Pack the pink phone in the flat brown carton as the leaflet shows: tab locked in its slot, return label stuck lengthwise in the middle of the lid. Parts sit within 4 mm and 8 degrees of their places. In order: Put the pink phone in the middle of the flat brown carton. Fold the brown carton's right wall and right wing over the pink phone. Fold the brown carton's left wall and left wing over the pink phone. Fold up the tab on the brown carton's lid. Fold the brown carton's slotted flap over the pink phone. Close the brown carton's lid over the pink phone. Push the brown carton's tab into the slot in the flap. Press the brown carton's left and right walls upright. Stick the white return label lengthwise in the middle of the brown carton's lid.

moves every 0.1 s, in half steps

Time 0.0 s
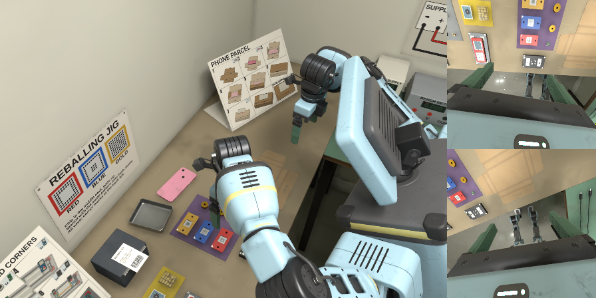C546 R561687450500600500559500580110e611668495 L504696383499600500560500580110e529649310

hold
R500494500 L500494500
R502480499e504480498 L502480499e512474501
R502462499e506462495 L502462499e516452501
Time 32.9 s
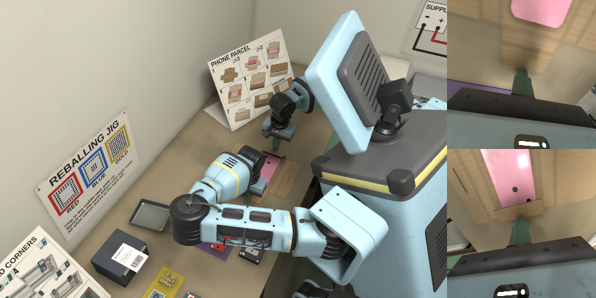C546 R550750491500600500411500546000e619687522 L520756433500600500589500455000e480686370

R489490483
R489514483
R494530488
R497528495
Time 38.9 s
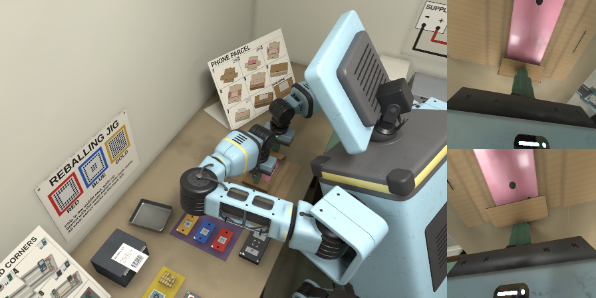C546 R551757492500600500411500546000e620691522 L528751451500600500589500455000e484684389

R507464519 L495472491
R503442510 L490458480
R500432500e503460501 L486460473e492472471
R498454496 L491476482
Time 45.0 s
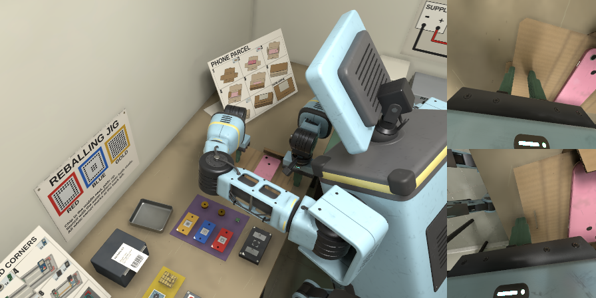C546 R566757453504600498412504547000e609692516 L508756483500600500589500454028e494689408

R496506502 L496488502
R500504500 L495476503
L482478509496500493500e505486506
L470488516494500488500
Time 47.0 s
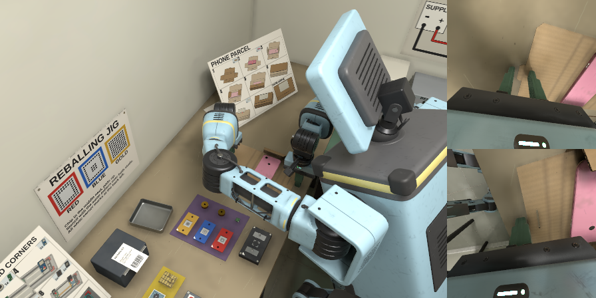C546 R567757453504600498412504547000e609692516 L503756486505600498589494454028e497690411

R488508508 L511506495
R487508509 L511506495
R486508507 L513506491
R486508507 L517504489498500496500
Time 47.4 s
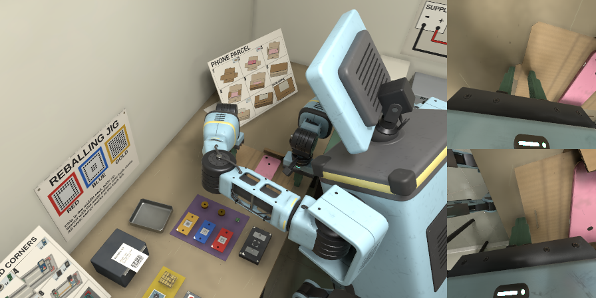C546 R567757453504600498412505547000e609692516 L504756485505600498589494454029e496690410

L514502493494500488500
L513498495486502478500
L513498495488502481500
hold
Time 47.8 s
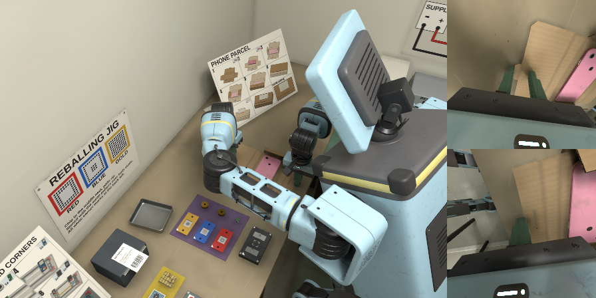C546 R567757453505600497412506547000e609692516 L505755484513599493588485455030e497691412

hold
hold
hold
L512502498498502496500
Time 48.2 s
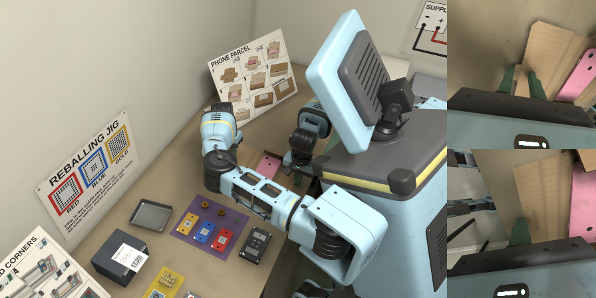C546 R567757453505600497412506547000e609692516 L505755484514599493588485455030e497691412

L512504496502502504500
L512504496506502512500e489486488
L512504496508502516500
L513504495509502518500
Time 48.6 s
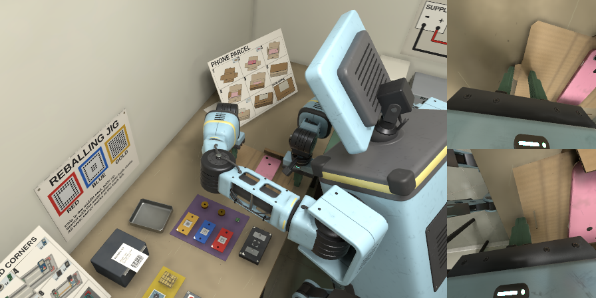C546 R567757453505600497412506547000e609693516 L505755484504600498589496454030e495689410

L513504495509502518500
R488508506 L513502495509502518500
R489508505 L512500496506500512500
L508500498504500507500
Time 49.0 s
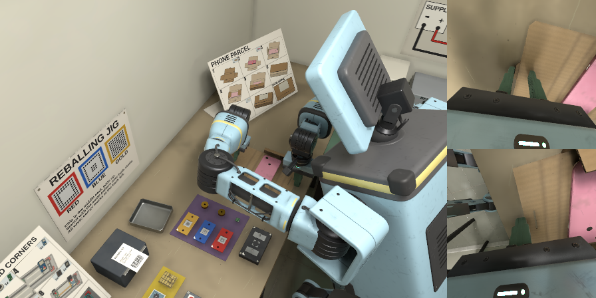C546 R567757453505600498412505547000e609693516 L506755484489599506588512454029e494686408

L505502497
L505502497
L507504496496502493500
L507504496493502486500
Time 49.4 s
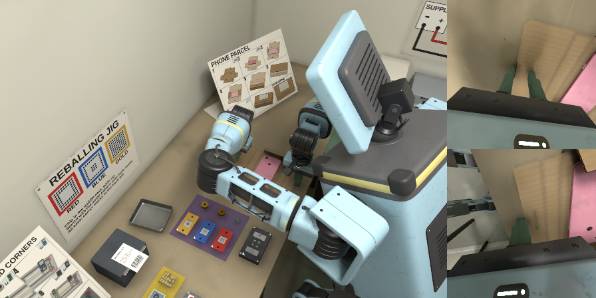C546 R567757453504600498412505547000e609693516 L507754483489599506588513454028e493686407

L505508497491500482500
L502512499491500482500
hold
L498506501498500496500
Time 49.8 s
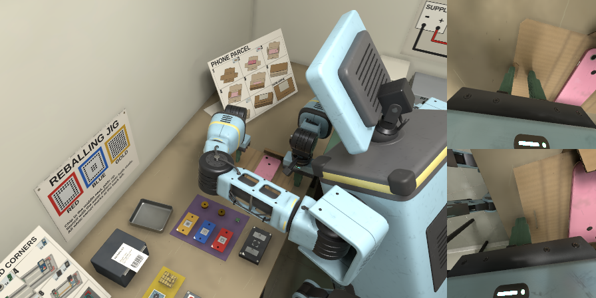C546 R567757453504600498412505547000e609693516 L508755483499600501589501454028e494688408

hold
hold
hold
L502496499
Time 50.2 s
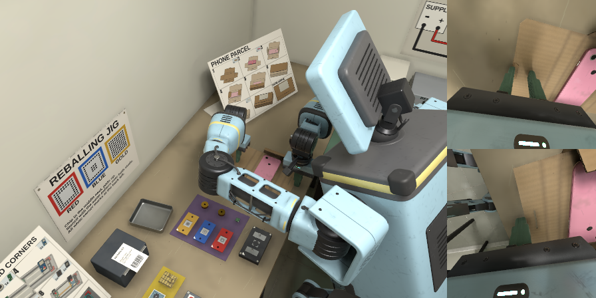C546 R567757453504600498412505547000e609693516 L508756483500600501589501454028e494688408

L503488496499500498492
L486482491e493482490
L464484487500500500473
L442492487502500504500
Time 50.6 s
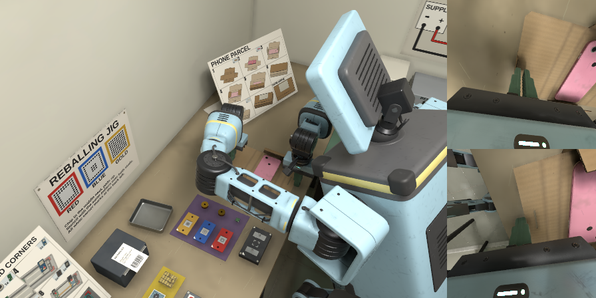C546 R566757453504600498412505547000e609693516 L504752481500600501589501453000e492686406

L429504489503500505500
L450516494
L478524500501500502500
L495524503
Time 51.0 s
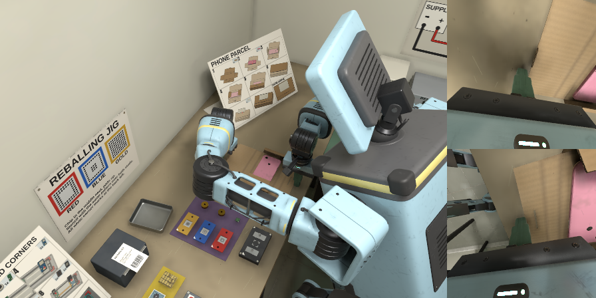C546 R566757453504600498412505547000e609693516 L496755480497600502588503453000e491687403

L499518503
L502510499
L504506498
L505506497
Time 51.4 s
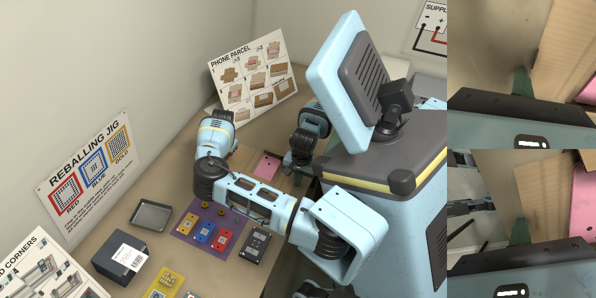C546 R566757453504600498412505547000e609693516 L496756479497600502589504454000e491688403

L507506496
R496508505 L509506495
R499506503 L509506495
L509506495
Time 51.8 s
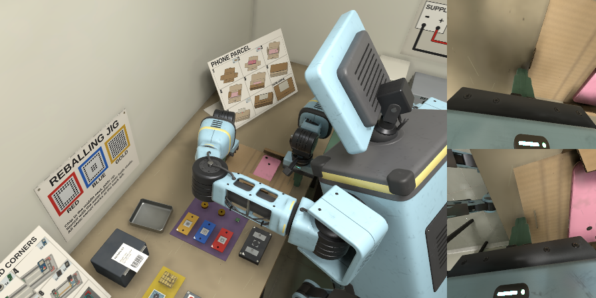C546 R566757453504600498412504547000e609693516 L497756479497600503588504454000e490688402

R495506503 L511506495
hold
R493506504 L507506496
hold
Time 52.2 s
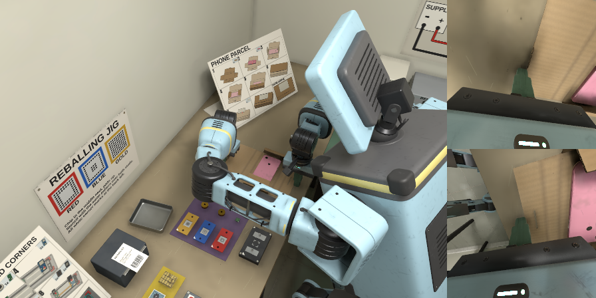C546 R566757453504600498412504547000e609693516 L498756479496600503589505454000e490688402

hold
R494504505 L505506497
R492502506 L504506498
R492498506 L502506499
R490494507
R489488505502500504500
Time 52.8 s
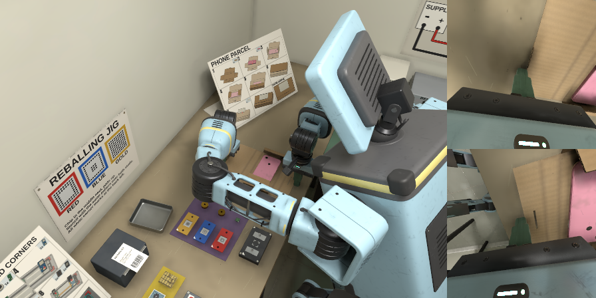C546 R566757453504600498412505547000e609693516 L498756479496600502588504454000e490688402

R489486505504500507500e497478499
R488484506e497478499
R486482507504502507500e500486500
R488488506
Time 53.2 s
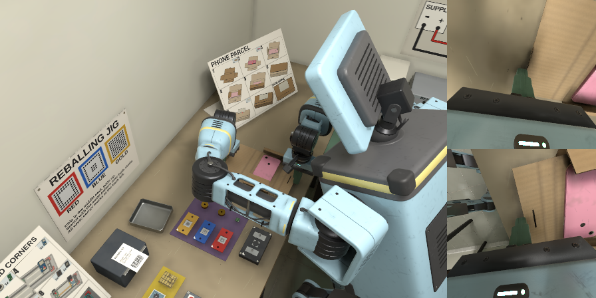C546 R565753454502600499412502547000e609689516 L498756479496600503588504454000e490688402

hold
hold
R486492507
R480486510
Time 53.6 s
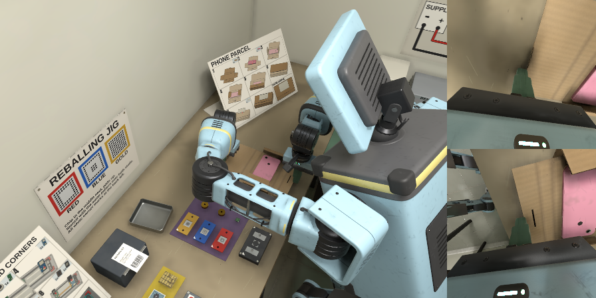C546 R564752454501600500412501547000e609689516 L498756479496600503588504454000e490688402

R482486509
R486488507501500502500
R486492507504500507500
R484498508507500514500
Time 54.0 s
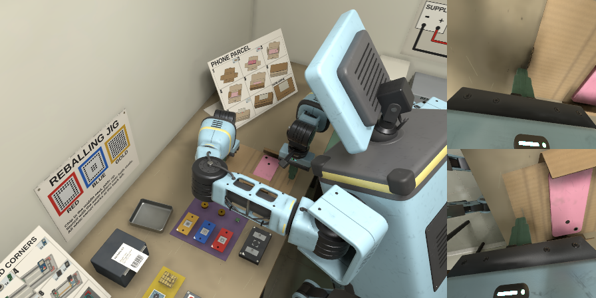C546 R561750456498600501412498547000e609687516 L498756479497600502588504454000e490688402

R487508509510500520500
R490516507510500520500
R493522504508500516500
R493524504506500512500
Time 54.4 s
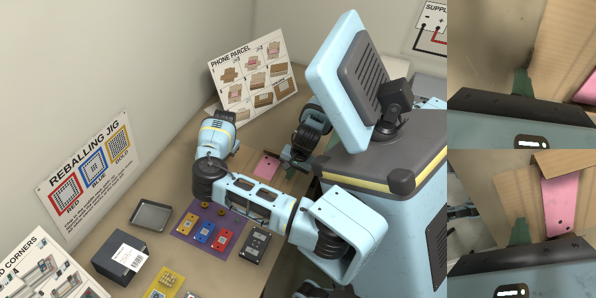C546 R558753458485599508413483547000e609688516 L498756479497600502588504454000e490688402

R495524503502500504500
R498520501497500495500
R498506501499500498500
R500492500503500505500
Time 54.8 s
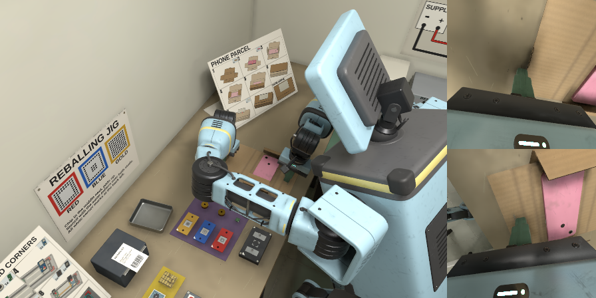C546 R558756458485599508413483547000e609690516 L498756479497600502588504454000e490688402

R498484501504500507500
R495480503
R491480505499500498500e497482499
R488482506498500496500e497482499
